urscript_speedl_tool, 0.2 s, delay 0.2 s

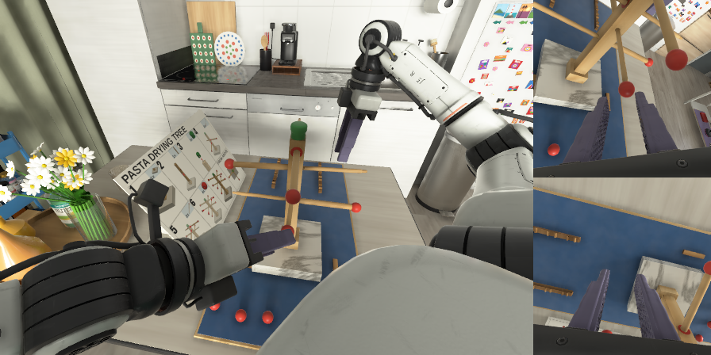R 195 310 538, -10 99 2, -8 1 -100, 35. L 16 312 250, 61 51 61, 71 -70 -11, 36. Base. Head -50 36. Camera 553, 0 59 81, 100 0 0

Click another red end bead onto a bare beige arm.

speedl(in_tool([0.082, 0.098, 0.182, 0.03, -0.48, -0.48]), a=5) # right
rq_move(186) # right
speedl(in_tool([-0.032, -0.078, -0.184, 0.25, -0.04, -0.16]), a=5) # left
rq_move(183) # left
set_base([0.000, 0.000, 0.00])
set_head([0.00, 0.00])
